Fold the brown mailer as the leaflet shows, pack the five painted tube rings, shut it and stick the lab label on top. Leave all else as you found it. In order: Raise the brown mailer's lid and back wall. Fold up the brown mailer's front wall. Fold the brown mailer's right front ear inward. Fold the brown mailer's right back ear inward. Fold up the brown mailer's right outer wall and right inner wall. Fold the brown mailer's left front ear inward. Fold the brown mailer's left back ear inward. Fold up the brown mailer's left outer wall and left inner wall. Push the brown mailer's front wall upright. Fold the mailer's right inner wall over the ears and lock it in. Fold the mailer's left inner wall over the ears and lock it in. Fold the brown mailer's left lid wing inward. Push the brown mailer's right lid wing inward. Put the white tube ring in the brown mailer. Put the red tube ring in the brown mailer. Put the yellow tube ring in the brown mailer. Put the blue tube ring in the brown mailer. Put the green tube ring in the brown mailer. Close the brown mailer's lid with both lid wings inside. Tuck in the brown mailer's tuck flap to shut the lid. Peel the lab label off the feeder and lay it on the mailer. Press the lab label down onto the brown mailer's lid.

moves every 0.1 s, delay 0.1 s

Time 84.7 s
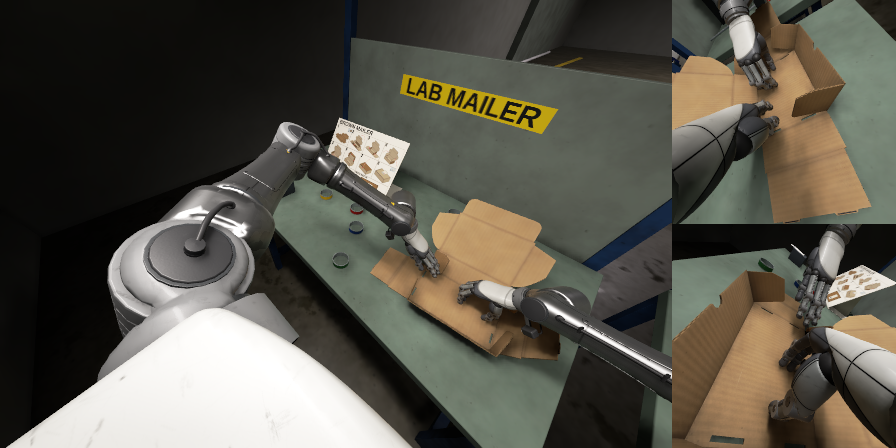C546 R607671330500600501441500581055t513515634i525587636m507587635r489587631e631579234 L554660370479597511413477544039t531395601i529345605m505335610r480343604e469559376

Ri500500499 L456493514501498503500
Rt501504500 L458494517501497504500
L460495520502499505500
L463496523502501506500e483487500
Ri500500501 L464496525503502507500e488486500
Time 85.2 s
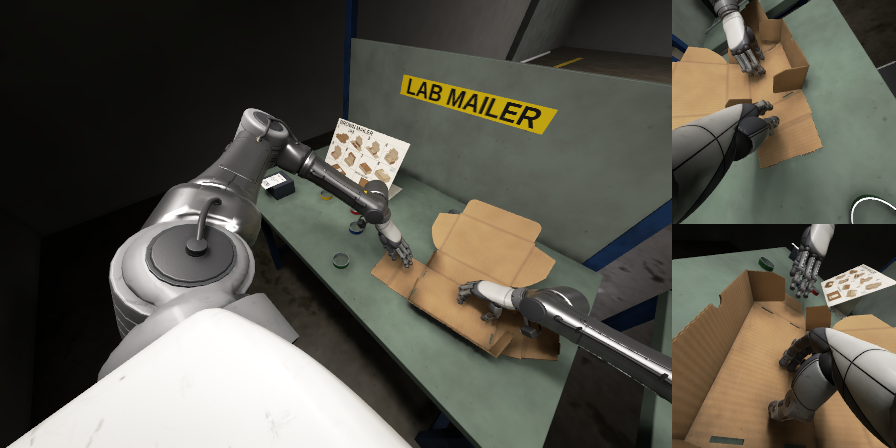C546 R607671330501600500441500581056t513515634i525587635m506587635r489587631e631579234 L532657379473595514414470542039t530395601i529345605m505335610r481344605e454553376

L465496526503503507500
L466497525503503507500
L466500525503502507500
L474508520503501507500
L484516512503501506500
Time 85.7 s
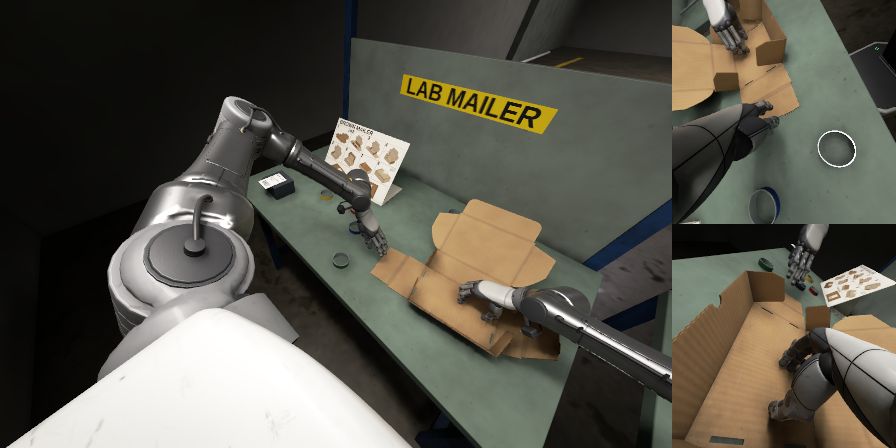C546 R607671330500600501441500581055t513515634i525587635m507587635r489587631e631579234 L514657392463591520420458543039t530395601i529345605m505335610r481344605e447549376

Rm500502502 L494515505
L499507501
L500501500
hold
Rm500502501
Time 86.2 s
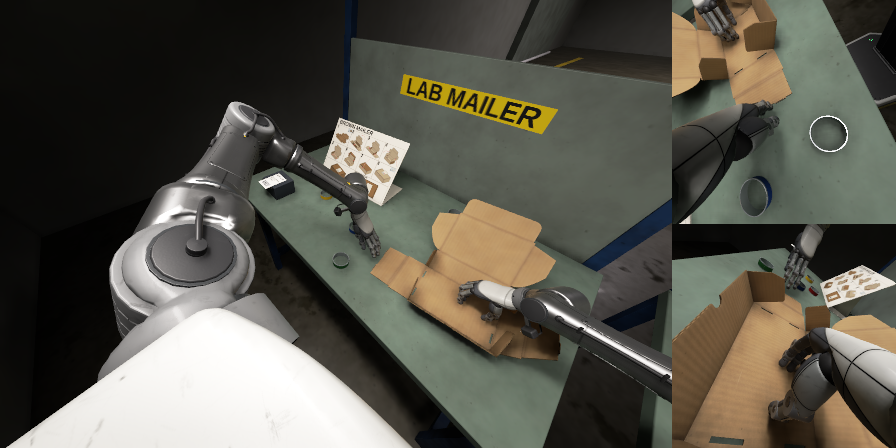C546 R607671330500600501441499581055t513515634i525586636m507586636r489587631e631579234 L512661394461589522422455543039t530395601i529345605m505335610r481344605e448551376

hold
L501502499
L502508499
L503514498
L504514497
Rm500503501 L506510495
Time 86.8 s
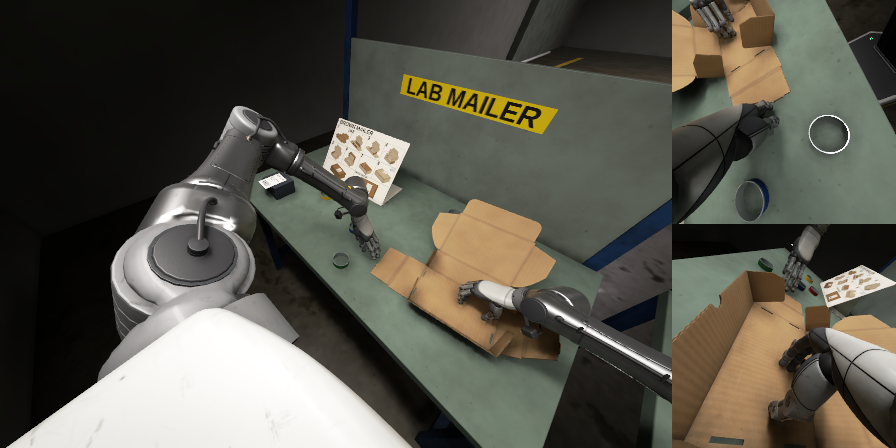C546 R607671330500600501441500581055t513515634i525586636m507586635r489587631e631579234 L513665393461589522422455543039t530395601i529345605m505334610r481344605e450554376

L508505494
L509504492e511502501
Ri501501500 L509504492m500500501
L509504491m500497497
L507505493m500496495
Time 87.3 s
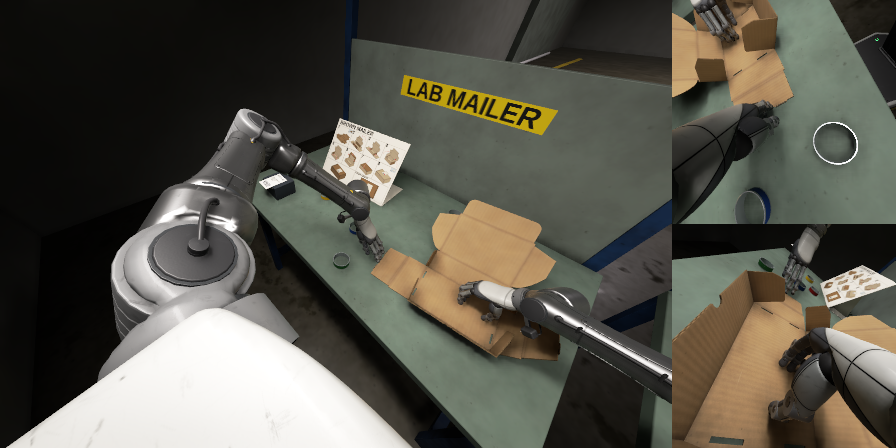C546 R608671330500600501441500581055t513515634i525586635m506586635r489587631e632580234 L516666391464591521420458543036t530395601i529345605m504341617r481344605e451554376

L505506495500501503500m501494494
L502507496497501498500
L501507497494501493500m501489489
L500506498493501489500m502486485
Rt501506499 L502500497493501488500m503484483
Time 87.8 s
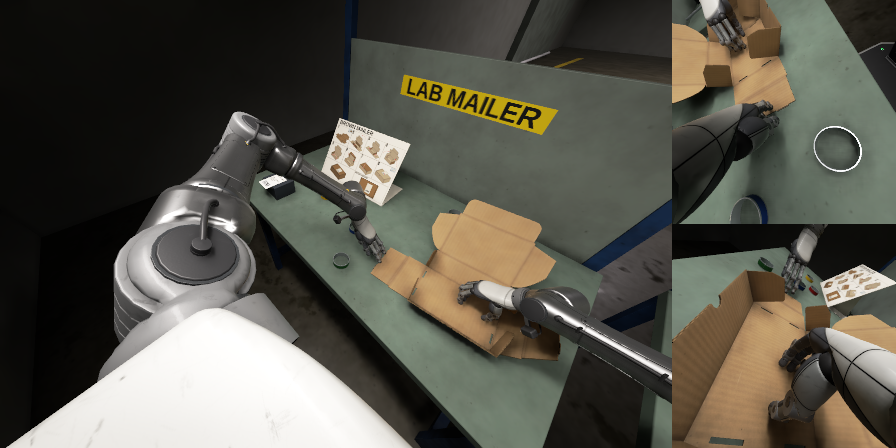C546 R608671330500600500441500581055t513514634i525586635m507586635r489587631e631579234 L516668390475596514416471545033t530395601i529345605m502346621r481344605e446556375

Rm500504501 L506491495494501489500m504483482
L510484493495501491500m505482481
L513481490496502493500m505480479
Rt501506500i500503500 L515481489496502494500m504479477
Ri500502501 L513483491496502495500m503486480
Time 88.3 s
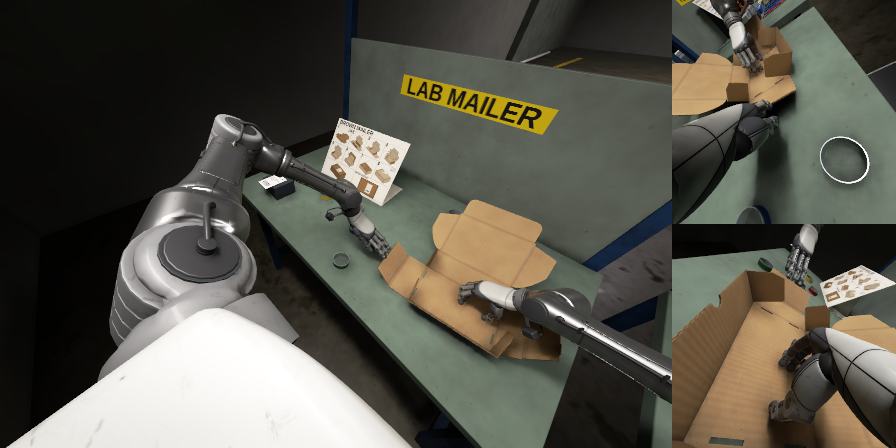C546 R608671330500600501441499581055t513516633i525587635m507587635r489587631e631580234 L520661387490599506413488547041t530395601i529342600m505335611r481344605e440556374

L510486493497502495500i500503504m503487481
Rt501504501m499503502 L506492495i500504505m502490485
Li500503504m501494490
hold
Rt501504500i500502500 Li500501501m500498496
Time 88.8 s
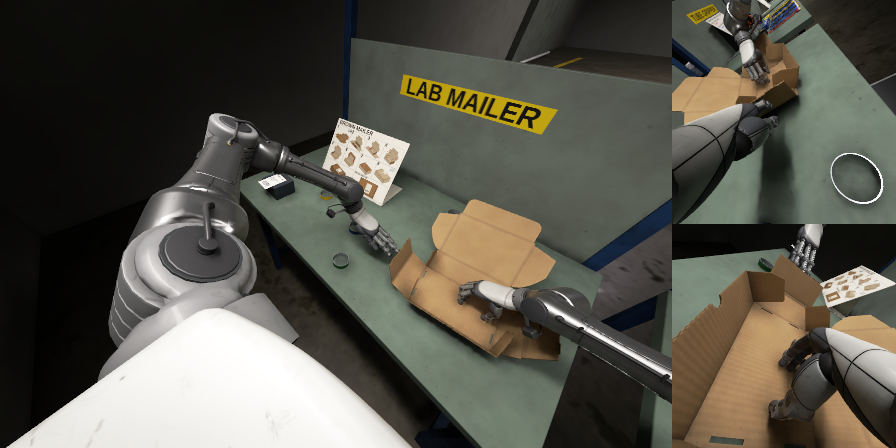C546 R607671330500600501441499581054t513516634i525586636m506587636r489587631e631579234 L522658386494600503413493549044t530395601i529345605m506324595r481344605e439555374

Rt501503500 Lm500502503
Lm500501501
Rm500504501 Li500499499m500502503
Lm500502503
Ri500503500 Lm500502502
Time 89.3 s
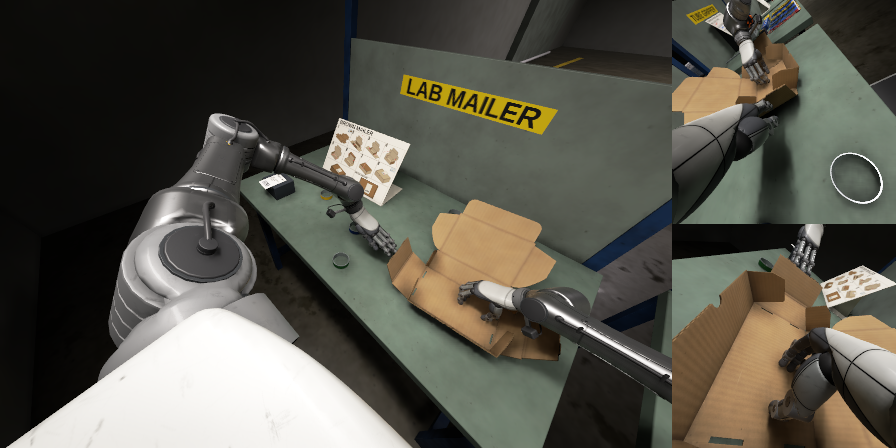C546 R607671330500600501441500581054t513516634i525586636m506587635r489587631e631579234 L522658386494600503413493549041t530395601i529345604m506330605r481344605e439555374

Lm499501500
Lm499502500
Rt500503500 Lm499502501
Rt500502500 Lm500500498
L503507498500501500500m500497495e506504501
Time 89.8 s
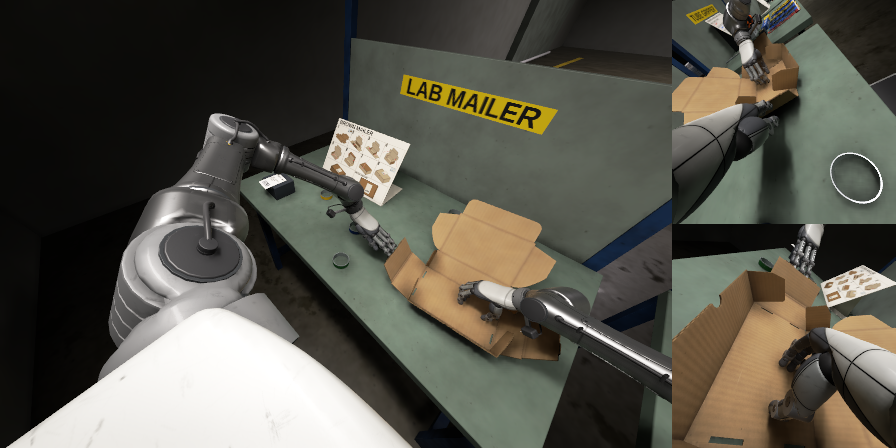C546 R607671330500600501441500581055t513516634i525586635m506587635r489587631e631579234 L522658386494600503413493549038t530395601i529345604m505336611r481344605e439555374

L506517496499501499500m500496494e510512501
L508526495499502499500m500495493e515521501
Ri500503500 L508529495499502499500m500494493e515523500
L509530496500503498500m500499501
L509529496500503498500m500502503
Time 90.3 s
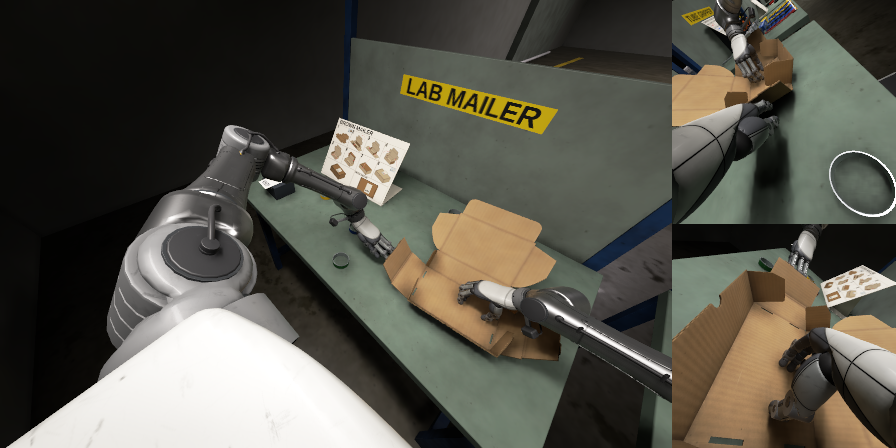C546 R607671330500600501441500581055t513516634i525586635m506587635r489587631e631579234 L526670384496600502415496552042t530395601i529345604m504330603r481344605e445564374

L513521493500503498500m500504505
Rt500502501 L518512488m501501501
Rm500505501 L520500486500501500500m501502503
Ri500504501 L519491485m500500501
Rt500501500 L517483487501501500500m500500501e510487504
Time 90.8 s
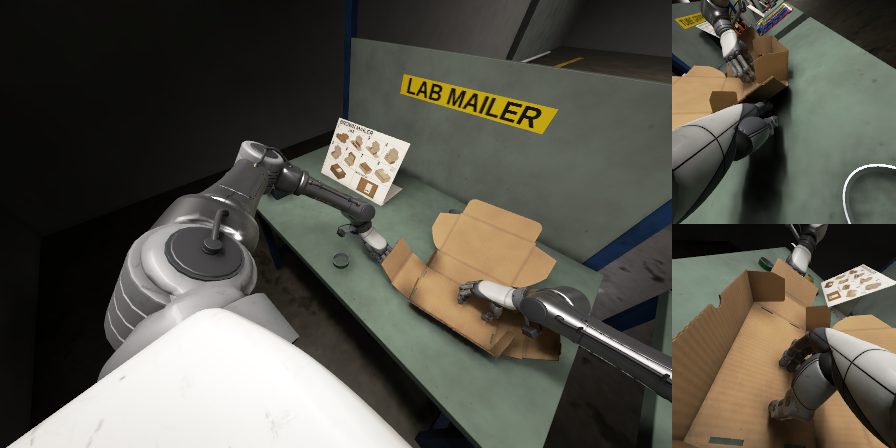C546 R607671330501600500441500581055t513516635i525587635m506587635r489587631e631579234 L534675379498600501416497554039t530395601i529345604m505336611r481344605e451570373

L515479489m500498498e510482505
L516478489e509484504
Rt500501500m500503501 L517481487
L519485484m500497496
Rm500502501 L521490483499500500500m500496495
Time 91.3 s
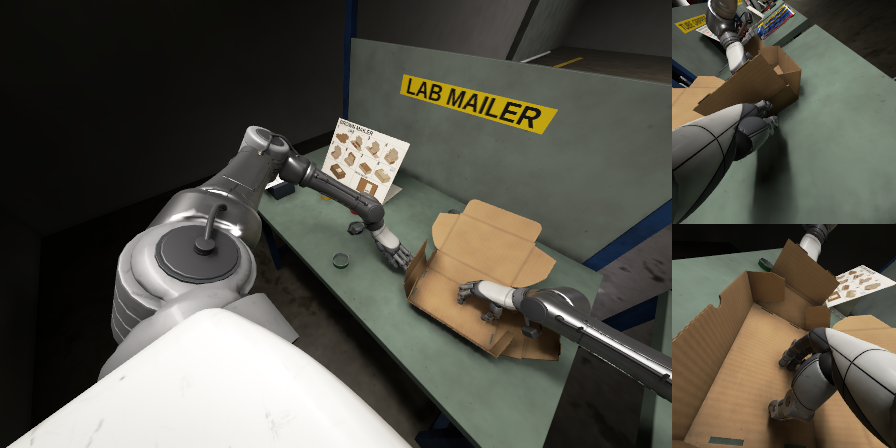C546 R607671330500600501441500581056t513515634i525587636m506588635r489587631e631579234 L542666372497600503416496555037t530395601i529345604m505339615r481344605e456562375

L521495483m500494493
Rm500502501 L519499485m500492491
Rt500501500m500502501 L505499495m500491490
Ri501504500 L488495509m500490489
Rt500501500m500501501 L472493521m500493491e478494500
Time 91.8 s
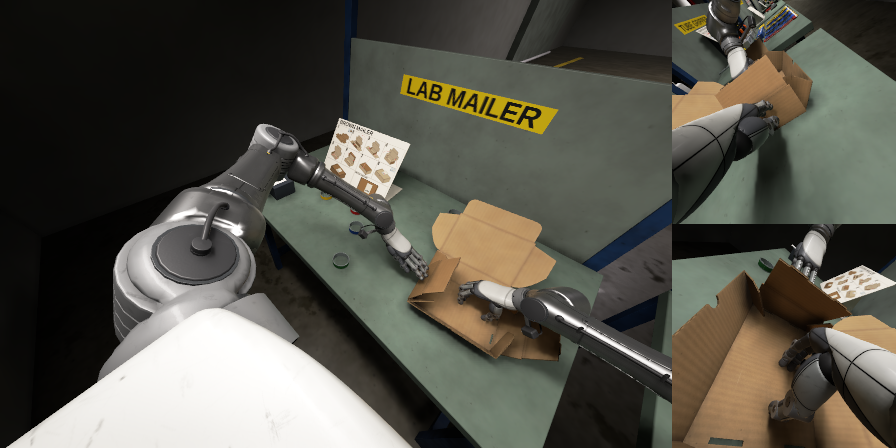C546 R607671330500600501441499581056t513515634i525586636m506588635r489587631e631579234 L546664369497600502416497555040t530395601i529345604m504332608r481344605e458562376

L463491528
L461489531
L461487531499500499500m501498498
L464481520498497498500m500503505
Rm500500501 L466474506498494498500m500505507e465478494
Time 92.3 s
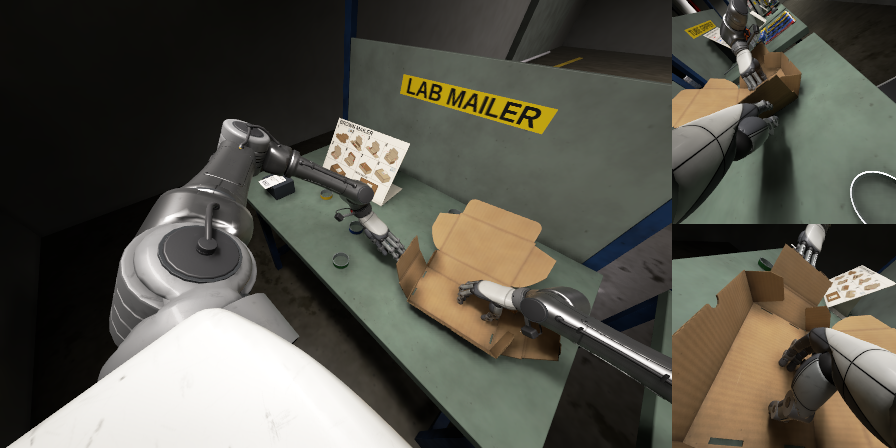C546 R607671330500600501441499581056t513515634i525586635m506588635r489587631e631579234 L527657383500600501416499554042t530395601i529345604m505329604r481344605e441557374

Rt500501500i500504500 L473468486499490498500m500503504
L482465470499487499500m500501501
L489467463499486499500m500501501
L493471465499487499500
L496480474499492499500
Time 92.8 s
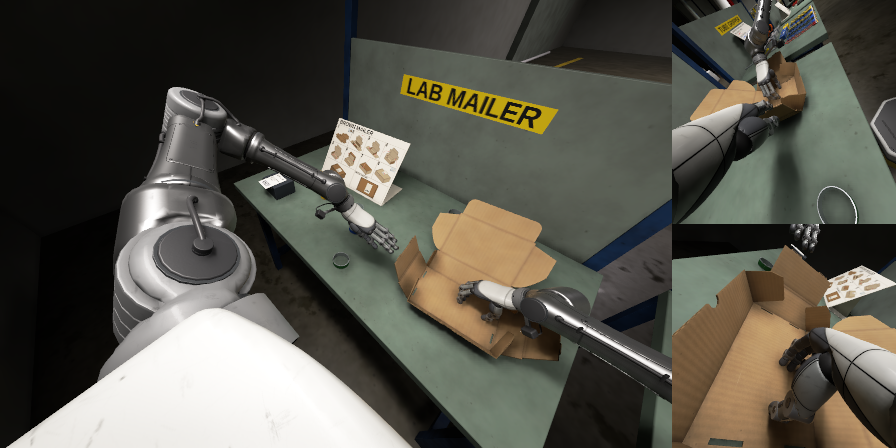C546 R607671330500600501441499581057t513514634i525588635m506587635r489587631e631579234 L518642372503600500407502536040t530395601i529345604m505334610r481344605e427542370

Ri500502500m500500501 L499492487499497499500
Ri500501500 L501499497499499499500
Rt500502501
hold
R501511495i500501500 B500499501
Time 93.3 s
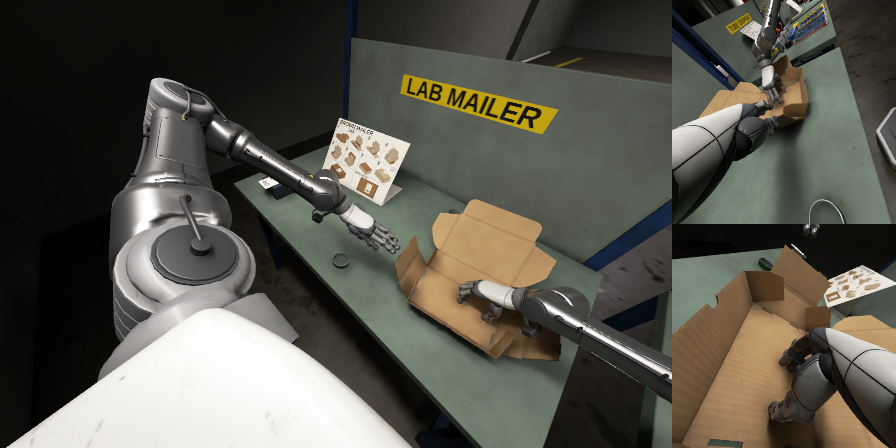C546 R607671330500600501441500581057t513514634i525588635m506587635r489587631e631579234 L517638367504600499405504531039t530395601i529345604m505334610r481344605e422538368

R501511493 L503500499500501501500 B501498503
R501511491500501501500 L504500499500502501500 B501496507
R502511489500502501500i500500501 L506500500500502500500 B502494510
R502511488499503501500i500499501m501500501 L507499500500502500500 B503492513
R502511486499503501500 L508499499500503500500 B504490515
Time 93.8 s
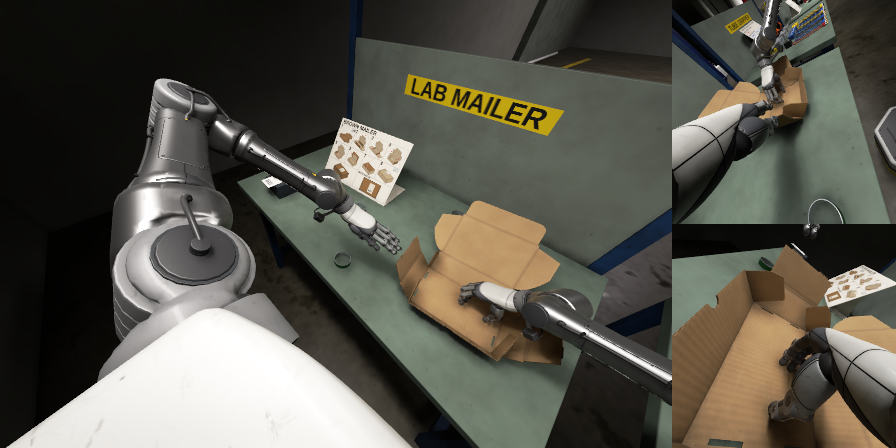C546 R608671328501600500443500582057t513514634i525588636m506587635r489587631e633579232 L519638368504600499406504534039t530395601i529345604m505334610r481344605e424539368

R502511484500504500500 L508500500500504500500 B504489518
R502511483500504500500t500503500i500498500 L509500500500504500500 B505487520
R502511482499504500500 L509499500500504500500 B505487522
R501511482499504501500 L510499499500505500500 B506486523
R501511481499505501500i499497499 L510499499500505500500 B506486523
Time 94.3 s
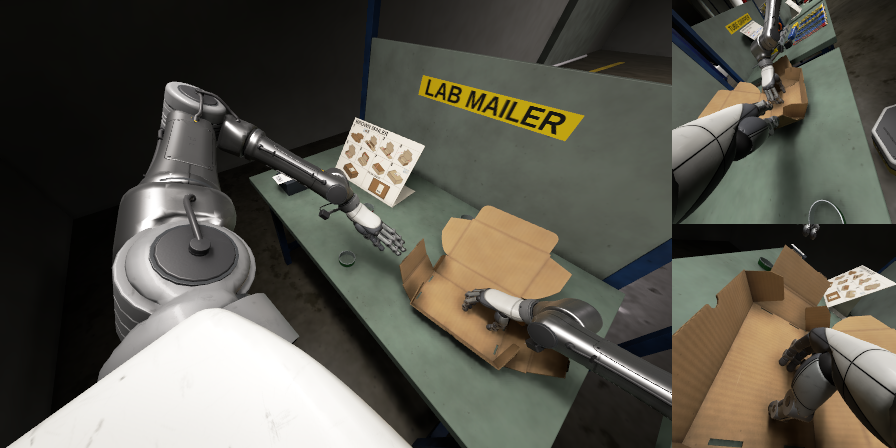C546 R609671322501600501450500586057t513515634i525588636m507587636r489587631e635579224 L523638368504600498409504541039t530395601i529345604m505334610r481344605e428541370

R501511481499505500500t500503499 L510500500500505500500 B506485524
R501511481499504500500 L510500499500505500500 B505485524
R500511481500504501500i500499500m500499500 L509499499500504500500 B505486523
R500511482499504501500 L509499498500504500500e512501504 B505487521
R500511483499504501500 L508499498500504501500e512502504 B505488519
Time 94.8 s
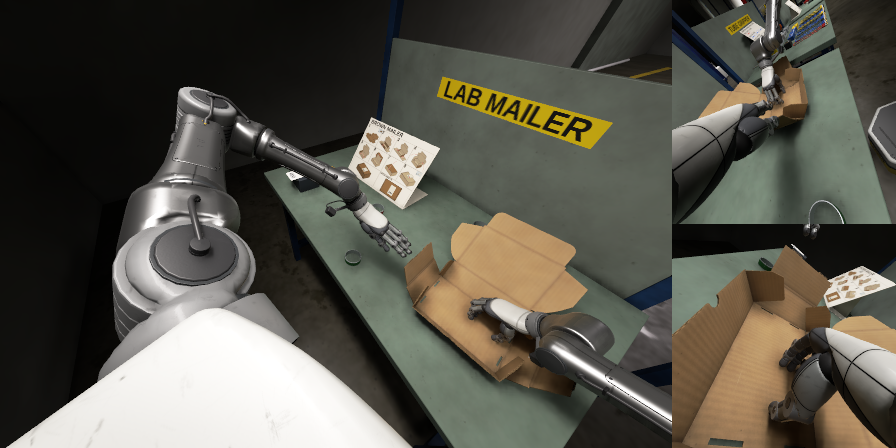C546 R609671315501600501457499590056t513515633i524586635m507588635r489587631e635583215 L527638368504600498413504549039t530395601i529345604m505334610r481344605e432542372

R499510485499504501500 L507500500500503501500e509504503 B504489518
R499510486499503500500i501499501 L507500499500503500500e507504502 B504491515
R499510488499502500500t500503501 L505500499 B503492512
R499510489499502501500 L504499499500502500500 B502494509
Rm500499501 B501496507
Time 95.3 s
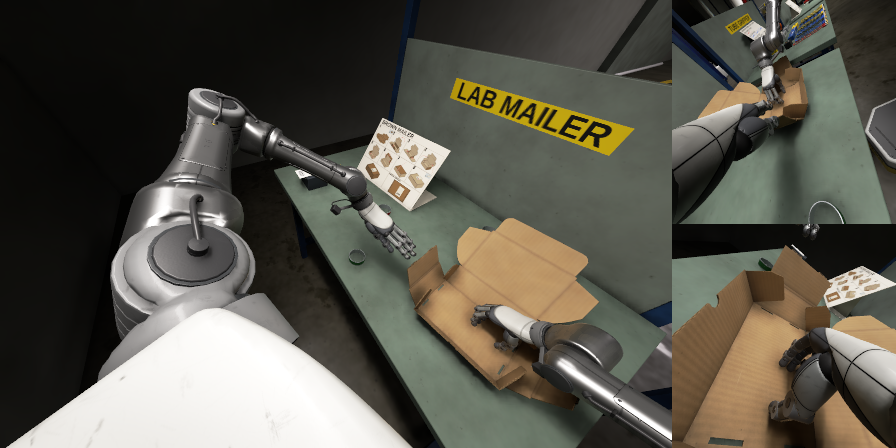C546 R609671311501600501461499592055t513515634i524586635m507587635r489587631e635585209 L530639368503600498415504552039t530395601i529345604m505334610r481344605e435543373

hold
R498511495m500501500
hold
L501500499
Ri501500500
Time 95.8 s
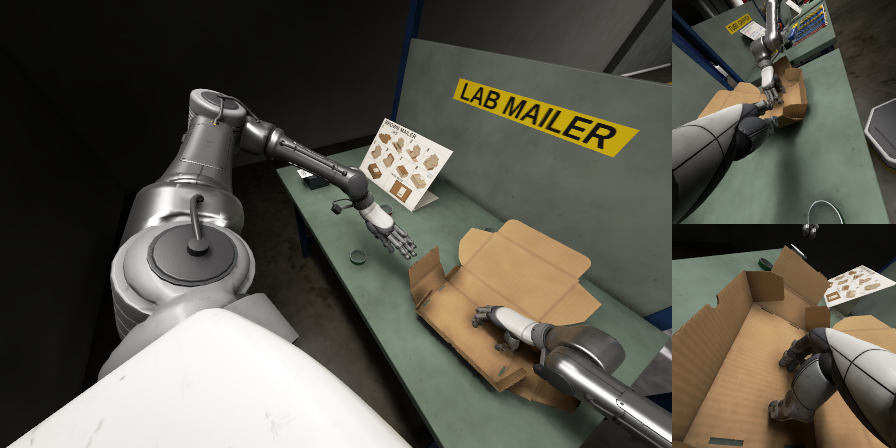C546 R609671310500600501462500592055t513515634i524586636m507586635r489587631e635585208 L530638368503600498415504553039t530395601i529345604m505334610r481344605e436544373

hold
hold
R500500499500500500500 Lt500501501i500501501
Ri502500500 Lt496517516i499509510m500505505r501501502
Rt500501500 Lt489551533i498523521m501518515r503510510
Rt500499500i500501500 Lt483587533i497532524m501533521r505519516
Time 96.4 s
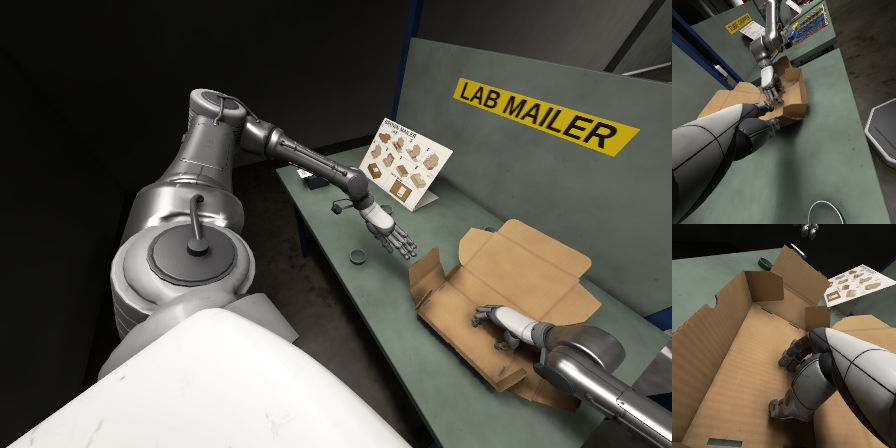C546 R609671310500600500462500592054t513517634i526586635m507587635r489587631e635584208 L530638367503600498415504553049t526414618i528355615m505341617r482347609e435543373

Ri499500500 Lt483595515i497530519m501543518r506532520
Rt500498500i499500500 Li498521510m501531510
Lt495533495m501518503r503519508
Rt500497500 Lr501512504
hold
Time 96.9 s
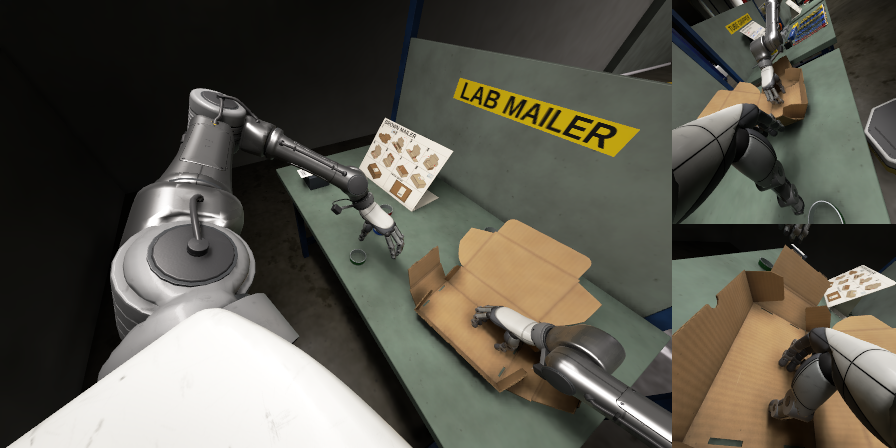C546 R609671310500600500462500592054t513516634i525587635m507587635r489587631e635585208 L530638367503600498415504553104t509509633i525387634m507386635r489383630e435543373

L501500494500498500500t500499500i500506501m500504500r500507501
L504499482501493501500t501495500i500510501m500507500r500507500
Rt500498500i499500500 L507499470501488502500t501492501i500511501m500509500r500509500
L509498461501486502500t502490500i500510500m500510500r500510500e497510500
Re500499503 L510498457501485502500t502490500i500510500m500511500r500510500e491530498
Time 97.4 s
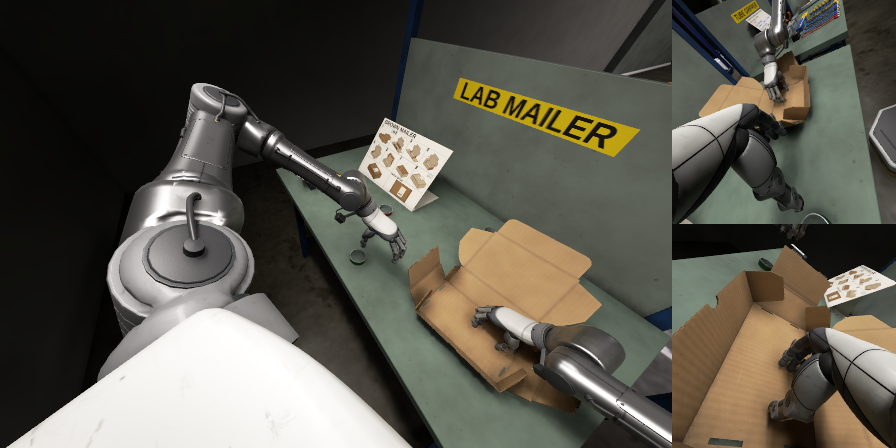C546 R609671310500600500462500592056t513515634i525587635m507587635r489587631e635585208 L533638357500600499409501541086t510501634i525400636m507397635r489397631e435543373

R500500499 L510498454501483501500t502490500i500511500m500511500r500511500
L511498453501482501500t502490500i500511500m500511500r500511500
Rm499499500 L513499453501481501500t502490500i500504500m500510500r500511500
L515500453501481501500t501491500i500504500m500505500r500505500
Rt500501500i501500500 L521503456501480500500t501496500i500503500m500505500r500505500
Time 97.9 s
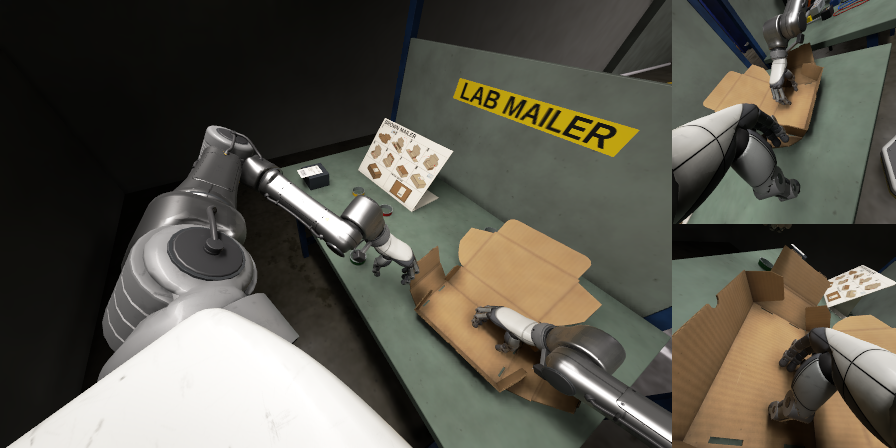C546 R609671310500600500462500592056t513514634i524587635m506587635r489587631e635584208 L539638334497600500401497510056t513485634i525413636m507413635r489413631e437567371

L528507461501481500500t500497500
L534513467501482500500t500494500i500504500
Rm501500500 L538516472500483500500t500501500i500501500e556548485
L540517475500483500500t500501500e556542482
L540518477501484500500t500501500
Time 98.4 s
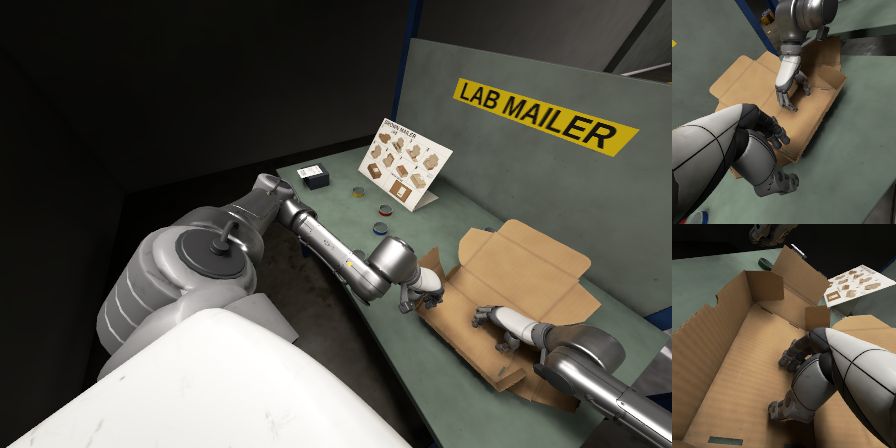C546 R609671310500600500462500592056t513514634i525587635m506586635r489587631e635584208 L556644319496600498403496477050t513483634i525417636m507416635r489416631e461593365

Rm500501500 L534523480501486500500
Rt500501500 L527528484501489500500
Ri499500500 L517533492501494500500
L509535499e504516487
L508525507e503506495
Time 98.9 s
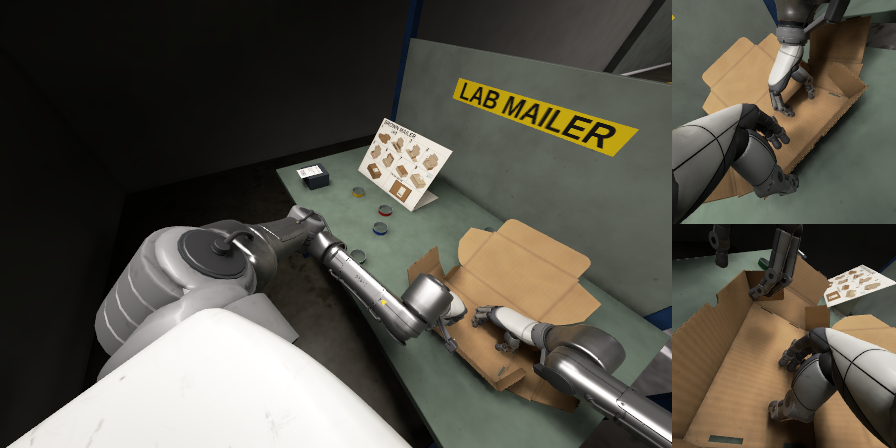C546 R609671310500600500462500592055t513515634i525587635m507587635r489587631e634584209 L569659313496600499408496461049t513482634i525417636m507416635r489416631e474607354

L514510512500500499500e507497501
L518499515
L519496515
L515501513
L512508510
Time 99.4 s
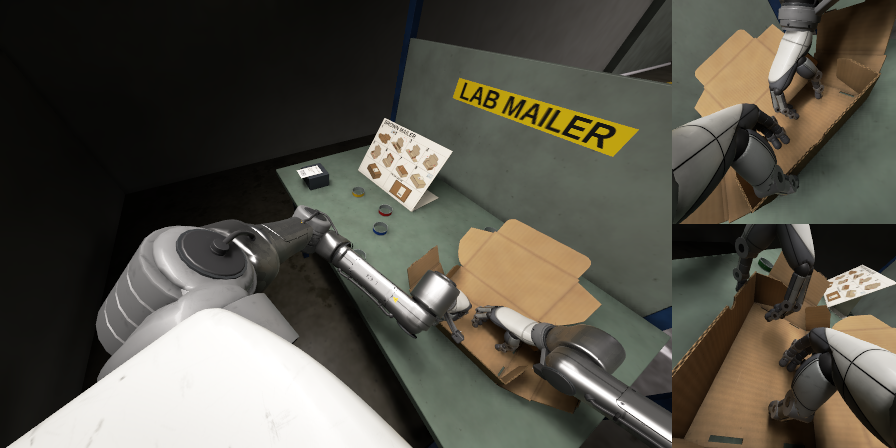C546 R609671310500600500462500592055t513515634i524587635m507587635r489587631e635584208 L577661319496600498408496461050t513483634i525417636m507416635r489416631e478605355

L507516506
Ri501500500 L502521502
L499524500
L499523499e500508494
L499514499t500499500e501504497
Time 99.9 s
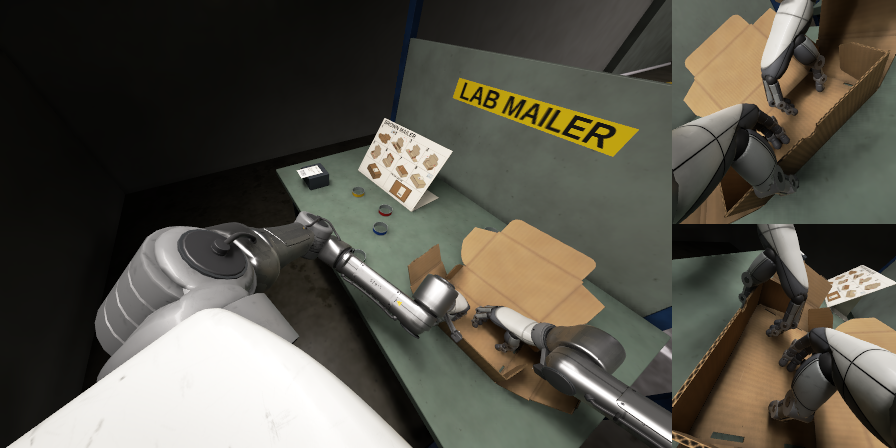C546 R609671310500600500462500592055t513515634i525587635m507587635r489587631e635584208 L580671321497600499408497461049t513482634i524418635m507417635r489416631e479609352

L497509500
L497509500t500499500i501498501
hold
R500498500 Li501497501
R500487500i499500500 Lm500498501
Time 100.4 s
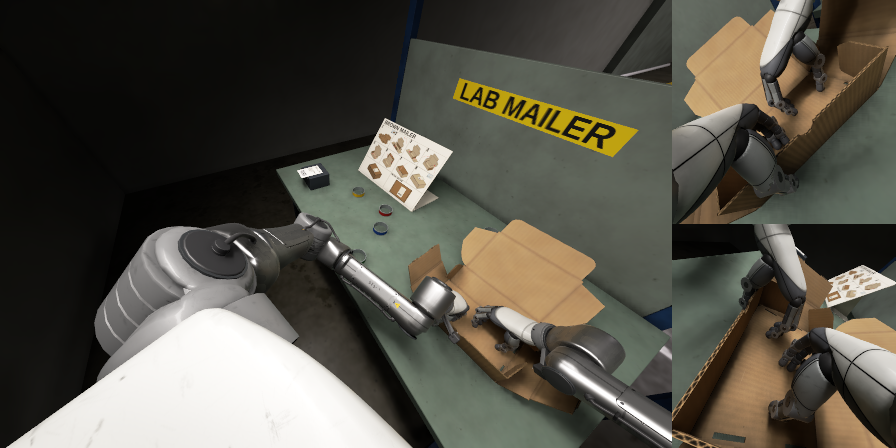C546 R609671310500600500462500592055t513515634i525587635m507587635r489587631e635584209 L580671321499600499408499461048t513482634i524418635m507417635r489416631e479609352

R500472500 Li501496501
R500459500
R499453500 Li501495501
R500450499
R502450496500499501500 Li501494501m500497502
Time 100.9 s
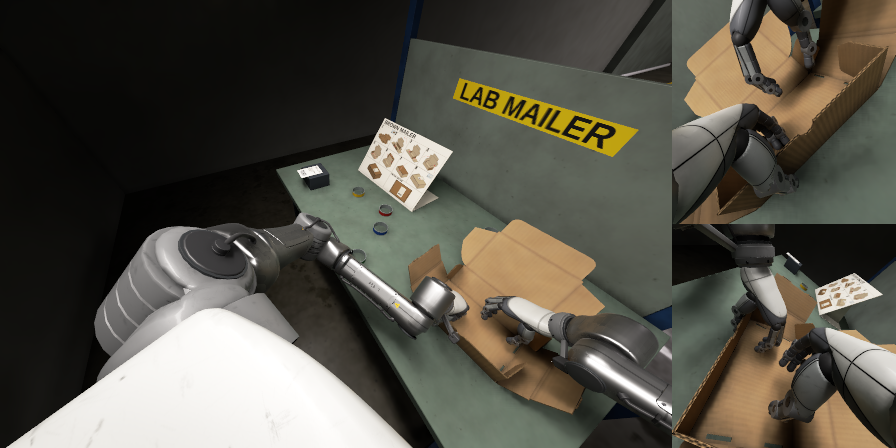C546 R609651310501600501462499592055t513515634i524587635m507587635r489587631e639573206 L580671321499600499408499461048t513482634i524418635m507417635r489416631e479609352

R508455487502498502500
R515464475504497503500 Li502494501
R522475465505496503500 Li502493501
R526484459506495504500 Lm500496502
R528489457506494504500
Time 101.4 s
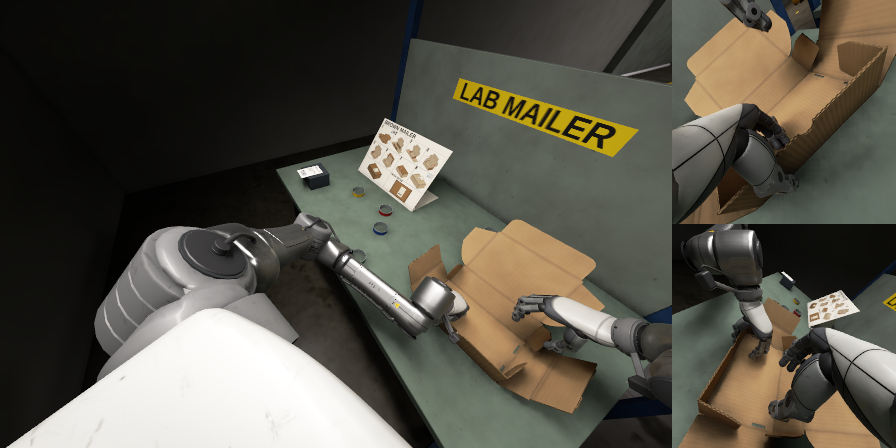C546 R618634297496600509457491590055t513515634i524587635m507587635r489587631e642556189 L580671322499600499408499461048t513482634i525418635m507417635r489416631e479609352

R529491457506494504500 Li502492501
R529494458506495504500 Lm499496502
R529498458506495505500
R529504458506495505500 Li502492501
R530510459506496504500
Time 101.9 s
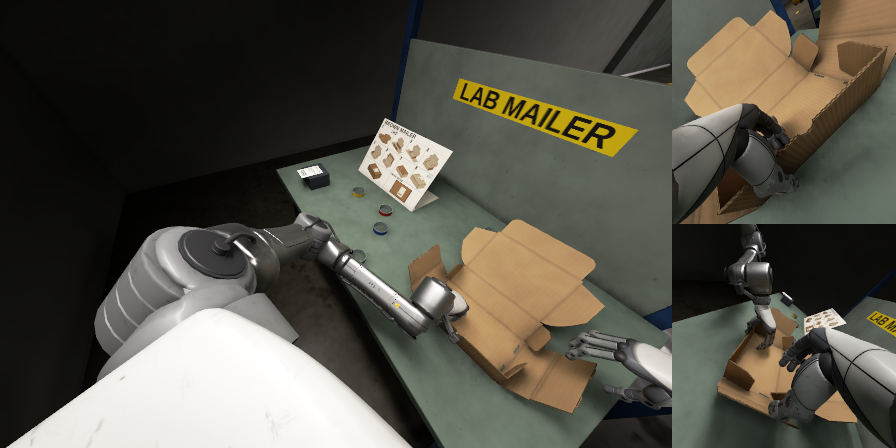C546 R632632276488597520449477583055t513515634i524587635m507587635r489587631e638552169 L580671322499600499408499461049t513482634i525417635m506417635r489416631e479609353

R529518462505497504500e492515481 Lt500501500i501492501
R525525467504497504500 Lm500496502
R515536481
R503543497501499501500 Lm500496502
R492532512
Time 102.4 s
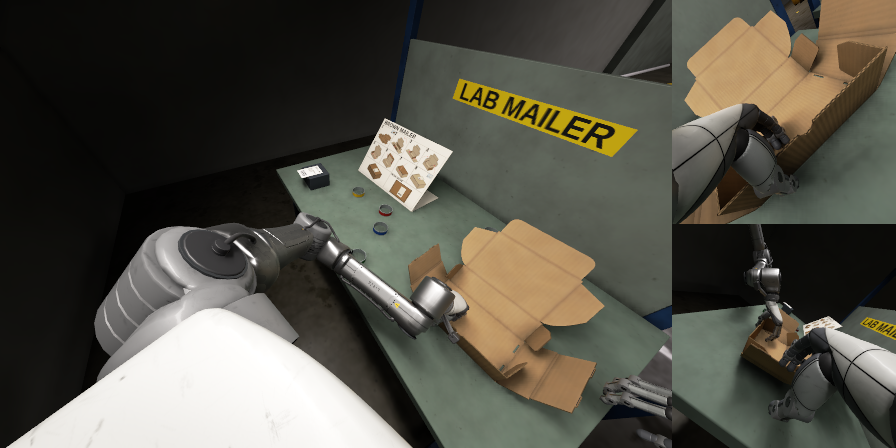C546 R642646263482595526447468579055t513515634i524587635m507587635r489587631e635564165 L580671322499600499408499461050t513483634i525417635m506417635r489416631e479609353

R485513520e503511514
R482498524e505500514
R481494525500500500500e505498514 Lt500499501m501495502
R480494526501500501500e504502514
R481496526503500502500e503506514 Lt500499500
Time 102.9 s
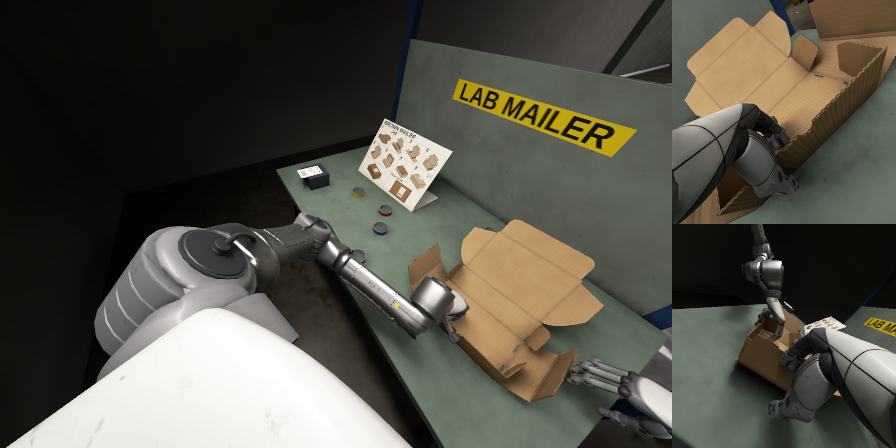C546 R634648275482594528448467578055t513515634i524587635m506587635r489587631e637567171 L580671322499600499408499461050t513483635i525417636m506417635r489416631e479609353

R481500526505500503500
R481501526507500504500 L498509500
R481502525508500505500 Li501492501
R482502524507500505500m500500501
R483501523 Lm501495502
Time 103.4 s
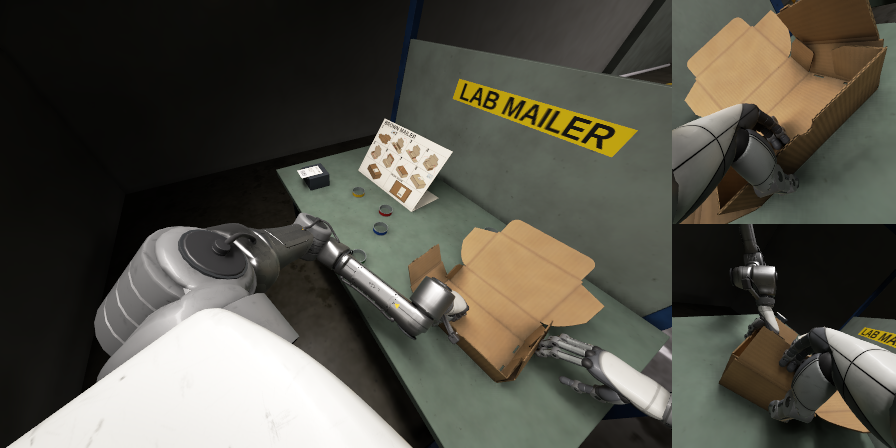C546 R625648287475590537450456574055t513515634i524587635m506586635r489587631e636574175 L580671322499600499408499461049t513482634i525417636m506417635r489416631e479609352

R484500521e503503517 Li501491500
R486504519499500499500i501502500m500501500
R489510516498500498500 Li500491500
R493509510i501503500
Ri500503501m500502500 Lm501494502
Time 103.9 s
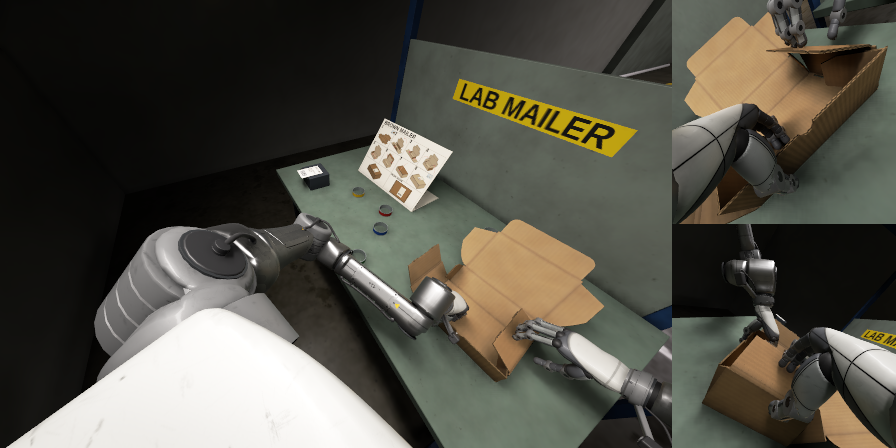C546 R618651296475589537450455574054t513515634i525586635m506585635r489587631e637578184 L580671322499600500408499461050t513482634i525415635m506417635r489416631e479609352

Ri500503501
Li500493501
R499501501 Li500494501
L498507500t500501499i500493500m501493501r500498500
Ri500503500 L498496500t499506499i500489500m501488501r500495500
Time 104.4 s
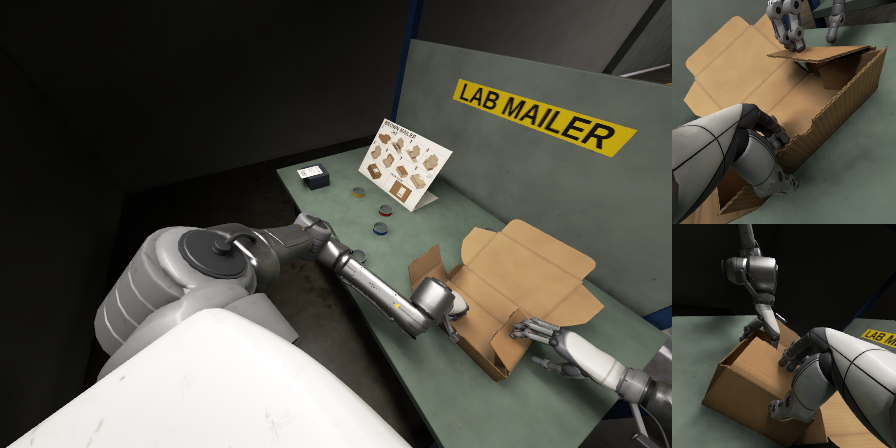C546 R618651296475589537450455574055t513515634i525586636m507587635r489587631e637578184 L580671322499600499408499461051t513482634i525414636m507416635r489415631e479609353

Rm500499500 L498481500t499509500i500484500m501484501r500492500
Ri500502499 L500463501t498510500i500489499m500485500r500490500
Ri500499499 L498452500t498510500m499494499r500489500e509476516
L498449504498499500500t498510500i500497500m499496499r500489500e506473518
Ri500498500 L498451512496498499500t499508500r500492500
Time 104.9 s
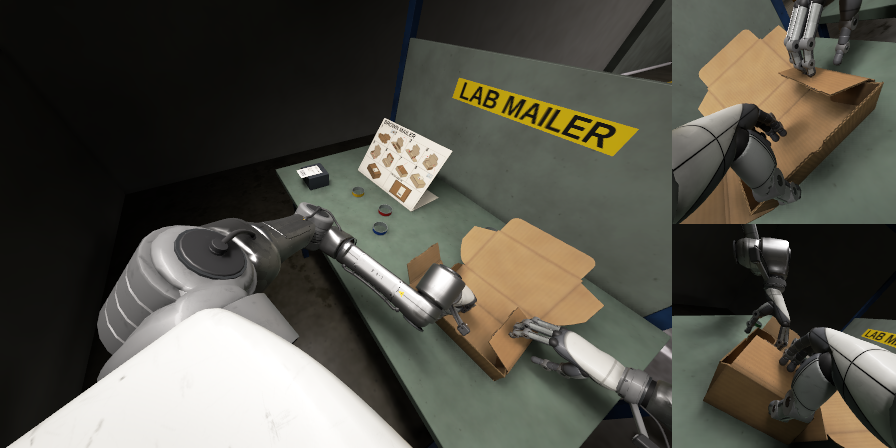C546 R617651296475589537450455574056t513515634i525588635m506587635r489587631e636577183 L579653322498600498408497461082t511497634i525398635m507398635r488400631e480601358

L498457524491496498500
L498463535488495496500
L498467541486494495500
Ri500498501 L498468542485493494500
Rm500501500 L499469543485493494500e477475514
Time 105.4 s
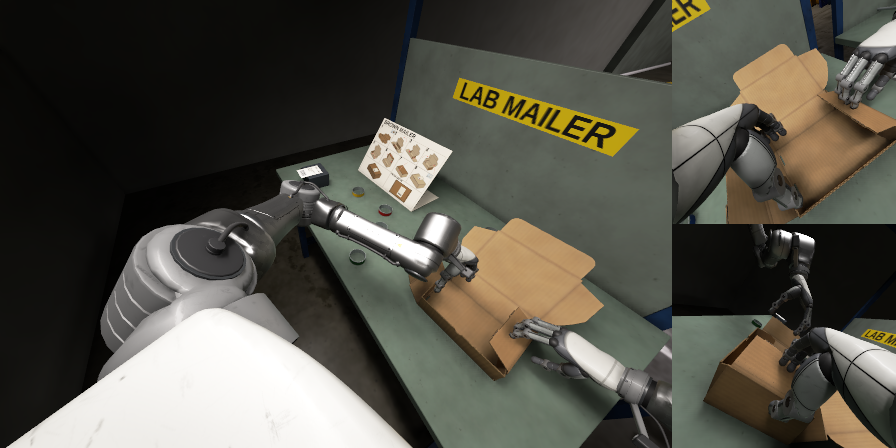C546 R617651296475589537450455574055t513515634i525587635m506586635r489587631e636577183 L580634338506597477412494453088t510501634i525397635m506397635r488396631e470589366

Ri499498500 L500472544485493495500
L505480545485492495500
L511491545484492496500
L517504544484492497500
L522512542485492498500
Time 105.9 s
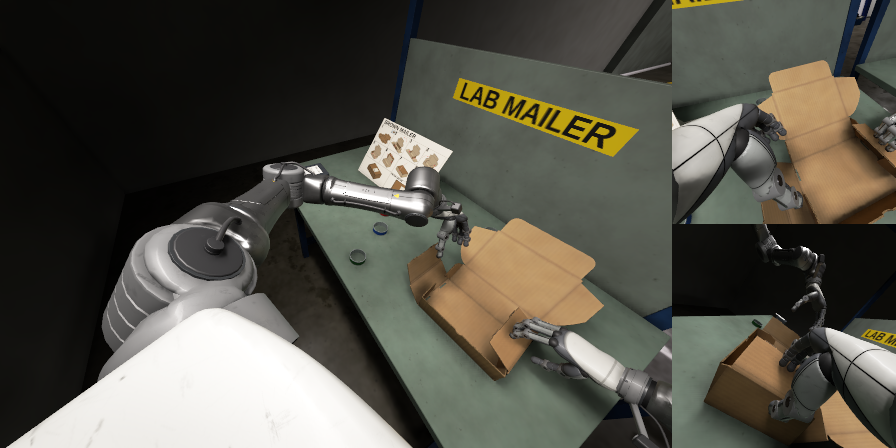C546 R617651296475589537450455574055t513515634i524587635m506587635r489587631e636577183 L585626360517586452418486445088t510501634i525397635m506396635r488396631e466581370

L524519540486493499500
Ri500499500 L525520538486493499500
L525522538486492499500
Ri501499500 L525522538487492499500
L523521533488493500500
